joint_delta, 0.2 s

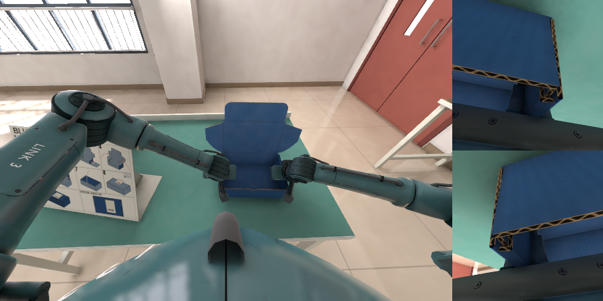R joints 53 52 -83 112 32 -66 72, 477 -215 41, 51 -1 -86, 3 100 1, 9. L joints 89 10 -125 98 48 -59 108, 481 20 40, 50 -2 -87, 4 100 0, 9. Torso joints 436. Base. Head 0 46. Camera 110 -1 565, 70 0 -72, 0 -100 0

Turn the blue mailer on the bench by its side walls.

R502503501499507501495491 L501506497506488502504495 B496516488
